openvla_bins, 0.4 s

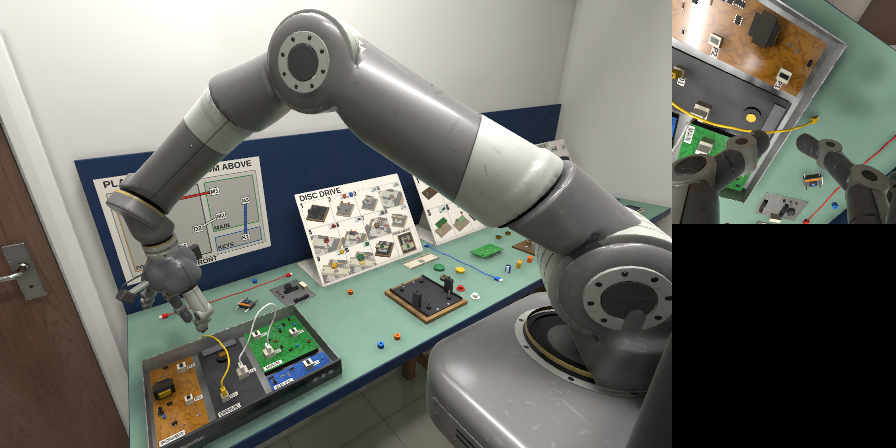R -307 202 711, 10 86 50, -83 -21 52, 27, tips 0 -27 176, 30 123 158, 0 23 178, -30 120 161. Base. Camera 1380, -5 -93 -37

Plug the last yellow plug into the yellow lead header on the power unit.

119 128 152 135 223 195 40 128 129 127 128 128 128 128 127 128 128 129 128 128 128 128
